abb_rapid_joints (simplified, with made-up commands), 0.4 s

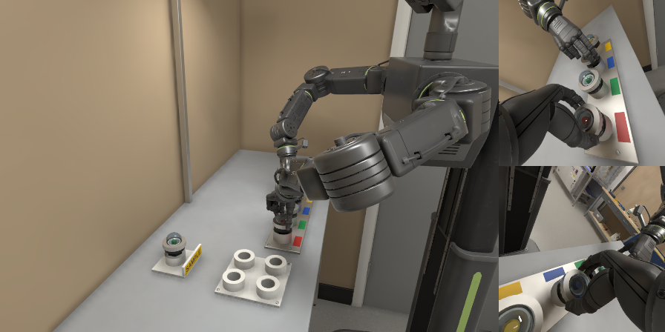R joints 84 47 -115 113 109 -42 -64, 366 -101 70, 1 -2 -100, -37 93 -2, 51, tips 12 7 105, 20 71 105, 5 71 105, -8 34 53, -17 33 49. L joints 78 49 -111 122 55 -35 19, 393 75 68, 0 2 -100, -39 92 2, 51, tips 13 -6 105, 19 -70 106, 5 -71 105, -8 -34 54, -18 -33 48. Torso joints 806. Base. Camera 376 892 547, 13 -92 -37, -99 -14 1
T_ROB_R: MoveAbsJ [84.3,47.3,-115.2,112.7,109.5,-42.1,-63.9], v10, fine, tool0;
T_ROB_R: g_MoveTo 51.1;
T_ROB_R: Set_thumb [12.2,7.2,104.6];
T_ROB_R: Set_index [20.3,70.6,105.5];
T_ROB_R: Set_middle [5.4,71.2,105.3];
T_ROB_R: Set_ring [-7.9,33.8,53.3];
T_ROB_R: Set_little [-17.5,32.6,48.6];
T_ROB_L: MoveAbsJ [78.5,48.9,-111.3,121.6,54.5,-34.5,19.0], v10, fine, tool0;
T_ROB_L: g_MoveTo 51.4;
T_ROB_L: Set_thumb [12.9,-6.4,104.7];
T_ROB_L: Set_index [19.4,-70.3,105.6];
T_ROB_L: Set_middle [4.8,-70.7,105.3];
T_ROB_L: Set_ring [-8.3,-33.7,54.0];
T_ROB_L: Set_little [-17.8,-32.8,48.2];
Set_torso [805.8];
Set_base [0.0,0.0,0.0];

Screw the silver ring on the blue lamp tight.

T_ROB_R: MoveAbsJ [71.6,57.0,-105.6,128.2,48.0,-37.8,22.9], v200, fine, tool0;
T_ROB_R: g_MoveTo 36.1;
T_ROB_R: Set_thumb [14.1,24.7,103.2];
T_ROB_R: Set_index [19.5,62.8,104.6];
T_ROB_R: Set_middle [5.4,64.2,104.3];
T_ROB_R: Set_ring [-7.8,33.5,50.5];
T_ROB_R: Set_little [-17.1,32.6,45.5];
T_ROB_L: MoveAbsJ [80.7,41.1,-109.7,104.9,112.1,-46.4,-67.9], v200, fine, tool0;
T_ROB_L: g_MoveTo 35.8;
T_ROB_L: Set_thumb [12.9,-23.4,102.7];
T_ROB_L: Set_index [19.4,-63.3,104.5];
T_ROB_L: Set_middle [4.9,-64.4,104.7];
T_ROB_L: Set_ring [-8.3,-33.7,50.7];
T_ROB_L: Set_little [-16.7,-33.7,45.4];
Set_base [0.0,0.1,0.0];
